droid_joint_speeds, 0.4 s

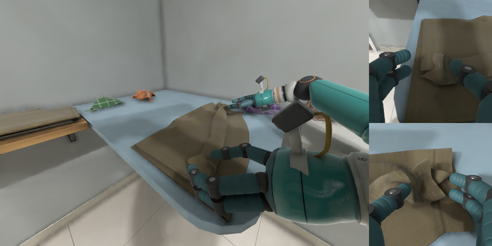R joints 58 27 11 59 75 -64 25, 719 -216 11, 59 70 -40, 77 -64 -1, 50, tips 0 -34 145, 12 33 146, -12 33 146. L joints 134 -20 -119 81 -81 104 80, 354 -42 15, 59 70 -39, 76 -65 0, 51, tips 0 34 146, 12 -33 147, -12 -33 147. Torso joints 423. Base. Head 0 25. Camera 194 0 168, 91 0 -42, 0 -100 0

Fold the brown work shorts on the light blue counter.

[0.01, 0.24, -0.20, 0.44, -0.31, -0.33, 0.65, 0.60, 0.000, 0.000, 0.000, 0.000, 0.000, 0.000, 0.000, 0.000, 0.000, 0.17, 0.45, 0.39, 0.39, 0.02, -0.22, 0.00, 0.60, 0.000, 0.000, 0.000, 0.000, 0.000, 0.000, 0.000, 0.000, 0.000, 0.000, 0.000, 0.000, 0.000, 0.00, 0.00]
